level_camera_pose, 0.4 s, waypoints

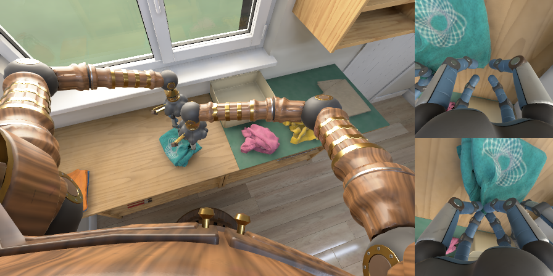R -69 830 438, -4 99 15, -2 -15 99, 12, tips 0 -17 176, 13 0 172, 1 15 176, -8 -1 176. L -141 845 555, 7 100 -5, -96 9 26, 39, tips 0 30 179, 30 -1 180, 1 -29 179, -30 -1 180. Base. Camera 1766, 0 88 47, 100 0 0
R483708360496599515498485599012t500500500i500500500m500500500r500500500 L465711389507600495404509526039t500500500i500500500m500500500r500500500 B500500500

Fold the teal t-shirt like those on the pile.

R483710359494598518500482598000t500520487i481500487m498469478r531501476 L466718388504600495403505524044t500502500i502501499m500497499r498501499
